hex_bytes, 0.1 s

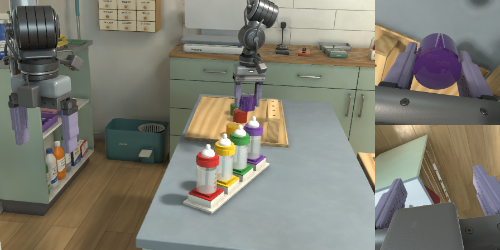R -256 323 779, 0 100 0, -95 0 32, 94. L 200 432 1394, 0 100 0, -100 0 -9, 54. Base. Camera 605, 1 35 94, 100 -2 0

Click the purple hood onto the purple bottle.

80080080080080080000090C80779F80080080082D800800800
